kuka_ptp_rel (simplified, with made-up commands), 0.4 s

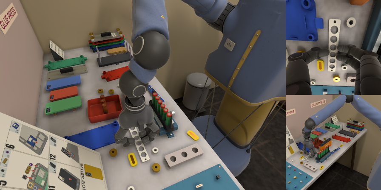R joints 123 -3 -122 90 -57 32 4, 743 193 7, 0 0 -100, -100 1 0, 19, tips 0 -22 159, 15 19 160, -15 19 160. Torso joints 490. Camera 842 524 530, -26 -70 -66, -93 37 -2

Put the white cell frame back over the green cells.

PTP_REL {A1 1.82, A2 0.09, A3 0.21, A4 -0.13, A5 -0.22, A6 1.87, A7 -0.19}
GRIP(4.2)
SET_thumb({thumb_x 0.0, thumb_y 1.1, thumb_z -0.6})
SET_index({index_x 0.0, index_y -1.0, index_z 0.1})
SET_middle({middle_x 0.0, middle_y -2.0, middle_z 0.0})
